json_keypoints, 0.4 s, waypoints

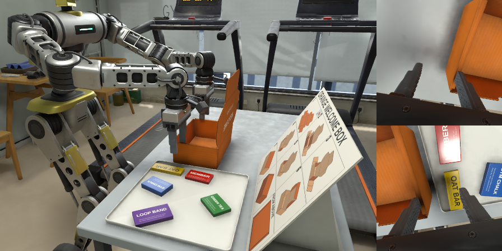R 561 -222 849, 1 2 -100, -1 -100 -2, 66. L 564 61 849, 2 -3 -100, 0 -100 3, 56. Base. Camera 837 -936 1219, -30 88 -38, 95 32 -1
{"right": {"points": [560.1, -224.3, 968.8, 561.4, -178.6, 849.8, 560.7, -264.6, 847.8]}, "left": {"points": [562.3, 63.9, 968.8, 564.1, 22.6, 849.9, 564.4, 98.7, 847.8]}, "base": [0.0, 0.0, 0.000]}

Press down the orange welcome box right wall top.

{"right": {"points": [559.9, -231.7, 994.6, 559.6, -188.4, 874.7, 559.7, -274.8, 874.6]}, "left": {"points": [562.8, 67.1, 992.8, 562.8, 27.7, 873.2, 564.5, 104.1, 872.4]}, "base": [0.2, 0.1, 0.000]}
